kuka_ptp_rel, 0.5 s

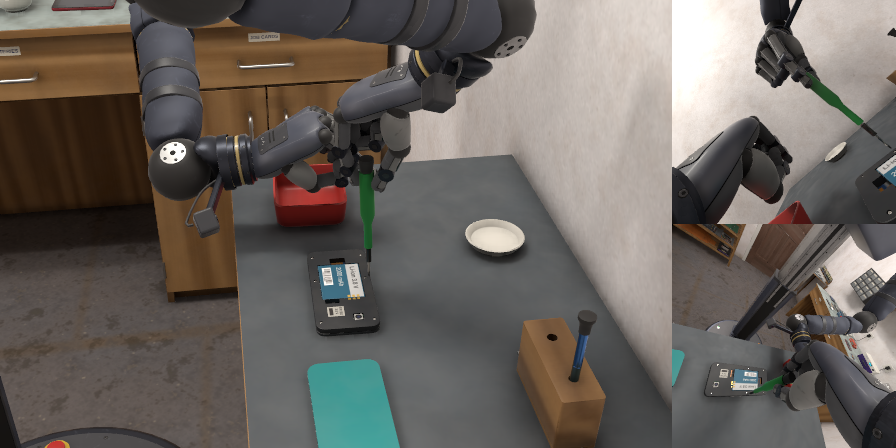R joints 72 18 -98 60 118 -87 -127, 488 -79 1020, -1 10 -99, -95 30 4, 0, tips 16 38 124, 16 63 125, 7 45 62, -10 43 56, -22 42 51. L joints 20 12 -85 74 -77 -87 106, 482 34 961, 84 22 -49, -51 4 -86, 0, tips 21 -44 81, 17 -48 124, 6 -44 74, -10 -40 66, -23 -38 60. Torso joints 921. Base. Camera 509 -868 1489, -6 83 -56, 100 7 -1

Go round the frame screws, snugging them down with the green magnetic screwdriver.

R: PTP_REL {A1 -0.25, A2 -0.38, A3 0.18, A4 -0.92, A5 0.30, A6 -0.53, A7 -0.47}
R: GRIP(0.0)
R: SET_thumb({thumb_x -1.1, thumb_y -0.2, thumb_z 0.8})
